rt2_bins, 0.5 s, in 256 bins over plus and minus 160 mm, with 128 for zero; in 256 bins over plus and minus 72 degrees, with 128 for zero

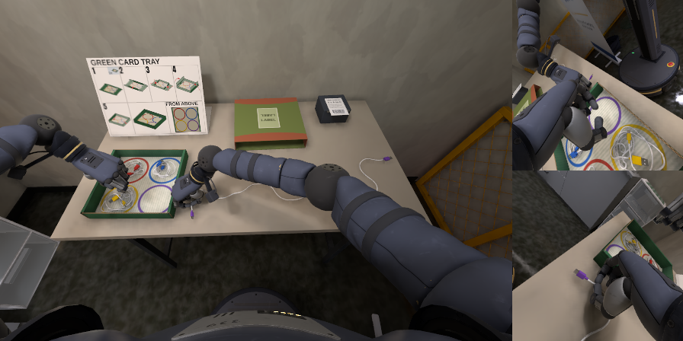R 439 217 819, 0 0 -100, -28 96 0, 0, tips 18 39 106, 20 52 108, 7 44 65, -10 43 57, -22 42 52. L 442 410 918, 0 0 -100, 31 95 0, 6, tips 17 -32 106, 18 -62 108, 6 -43 74, -10 -40 66, -21 -39 60. Base. Head 0 54. Camera 123 0 1459, 58 0 -81, 0 -100 0

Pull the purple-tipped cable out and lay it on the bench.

0 115 111 112 128 128 174 255 128 128 128 128 128 128 128 128 128 128 128 128 128 128 128 128 128 128 128 128 128 241 128 128 128 128 128 128 128 128 128 128 128 128 128 128 128 128 128 128 128 128
